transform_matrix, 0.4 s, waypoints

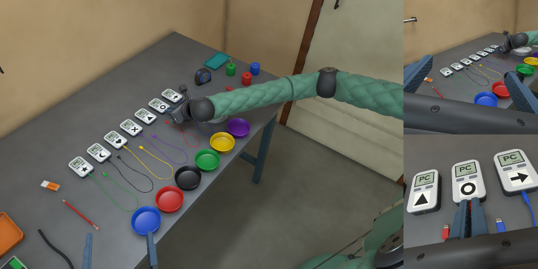R 957 206 18, 83 17 -54, 20 -98 0, 5. L 499 634 264, 88 -47 -7, -47 -82 -34, 110. Camera 207 656 869, 50 -42 -76, -64 -77 -1
right matrix: 0.526 0.199 0.827 0.957 0.106 -0.980 0.168 0.206 0.844 0.000 -0.537 0.018; gripper: 0.005
left matrix: -0.103 -0.465 0.879 0.499 -0.333 -0.817 -0.471 0.634 0.937 -0.341 -0.071 0.264; gripper: 0.110

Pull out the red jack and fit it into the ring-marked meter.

right matrix: 0.526 0.197 0.827 0.956 0.105 -0.980 0.167 0.206 0.844 -0.001 -0.536 0.018; gripper: 0.015
left matrix: -0.104 -0.465 0.879 0.499 -0.334 -0.816 -0.471 0.634 0.937 -0.343 -0.070 0.264
